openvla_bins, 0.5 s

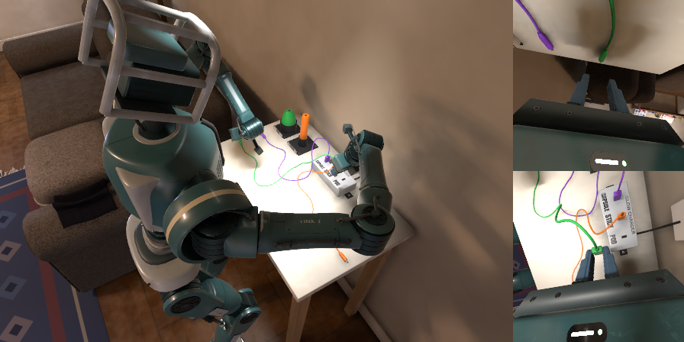R 261 -2 1114, -18 34 92, 89 -34 30, 17. L -66 -152 1367, -26 -5 97, -92 31 -23, 34. Base. Camera 995, -2 -66 -75

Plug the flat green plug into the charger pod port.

140 146 170 179 107 138 0 127 128 128 128 128 128 78 128 128 128
